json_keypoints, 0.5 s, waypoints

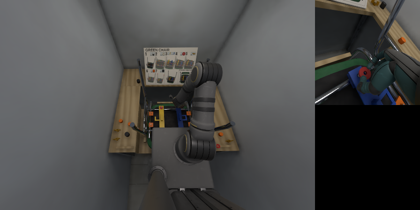R 411 -26 125, 6 20 -98, 45 -88 -15, 12, tips 14 21 91, 15 55 92, 5 37 56. Base. Head 0 62. Camera 4 159 913, 47 0 -88, 0 -100 0
{"arm": {"points": [403.0, -50.1, 242.1, 403.6, -11.7, 127.3, 418.0, -40.1, 122.4], "thumb": [14.5, 21.0, 91.4], "index": [14.9, 54.8, 91.9], "middle": [5.3, 36.8, 56.4]}, "base": [0.0, 0.0, 0.000], "head": [-0.002, 1.082]}

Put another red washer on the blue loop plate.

{"arm": {"points": [400.9, -55.5, 235.2, 407.3, -13.0, 122.2, 419.8, -37.8, 117.2], "thumb": [14.2, 22.9, 89.9], "index": [15.0, 50.3, 89.9], "middle": [5.3, 36.8, 55.6]}, "base": [-0.7, -0.1, 0.000], "head": [-0.006, 1.082]}
